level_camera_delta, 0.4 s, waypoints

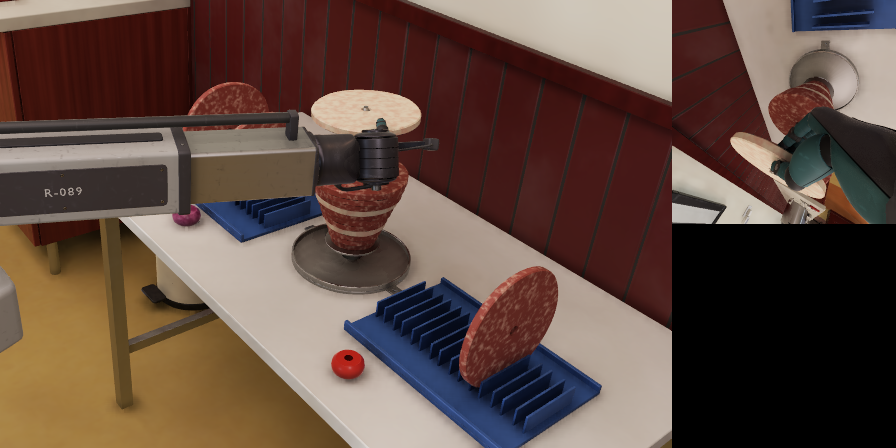R 120 567 1261, 2 -25 97, 5 97 25, 9, tips 15 35 122, 21 58 122, 6 58 123, -12 58 119, -27 55 107. Base. Camera 886, 4 52 86, 100 -7 0

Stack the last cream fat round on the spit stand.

R499546500487501501491t503536479i499484494m499486494r500497499l500499500 B500500500
